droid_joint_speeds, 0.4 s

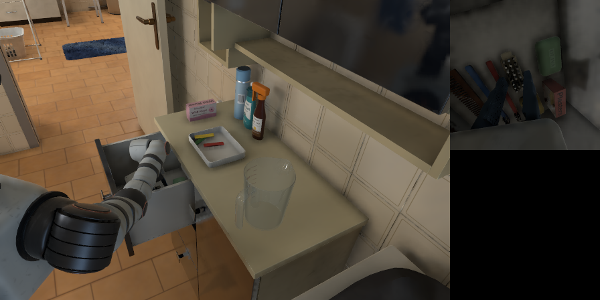R joints 46 -15 45 159 77 -34, 578 -20 52, 28 -14 -95, 67 -68 30, 36. Torso joints 594. Camera -168 -470 862, 77 22 -60, 30 -95 3

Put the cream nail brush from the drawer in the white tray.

[0.11, 0.03, -0.37, 0.01, -0.25, 0.09, 0.63, 0.000]
